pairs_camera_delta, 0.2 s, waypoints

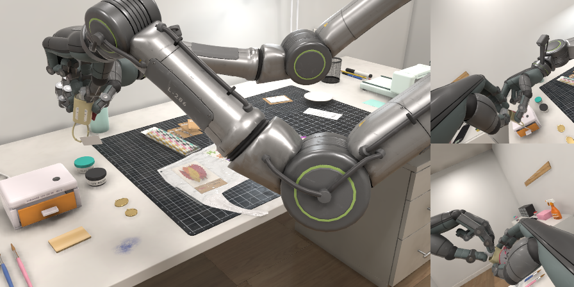R -246 -75 808, -8 74 -67, -98 -19 -10, 28, tips 18 29 148, 29 74 149, 7 76 150, -12 51 67, -26 50 61. L -230 -96 774, -27 66 70, 60 68 -42, 9, tips 18 -43 148, 28 -69 149, 7 -70 149, -11 -48 70, -25 -48 63. Camera 611, -2 -90 -44

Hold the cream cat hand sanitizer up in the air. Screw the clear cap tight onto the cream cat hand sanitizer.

R: position x=+0 y=+0 z=+0 rotation rx=+0.0 ry=-0.1 rz=+0.0 grip=-15 thumb thumb_x=+1 thumb_y=+21 thumb_z=-5 index index_x=-1 index_y=-7 index_z=-2 middle middle_x=-1 middle_y=-12 middle_z=-5 ring ring_x=+0 ring_y=+0 ring_z=+0 little little_x=+1 little_y=-1 little_z=+1 | L: position x=-1 y=+0 z=-1 rotation rx=-5.9 ry=+16.9 rz=+18.0 grip=-9 thumb thumb_x=+0 thumb_y=-11 thumb_z=-3 index index_x=-1 index_y=+5 index_z=-2 middle middle_x=+0 middle_y=+5 middle_z=-2 ring ring_x=+0 ring_y=+0 ring_z=-2 little little_x=+0 little_y=-1 little_z=-2
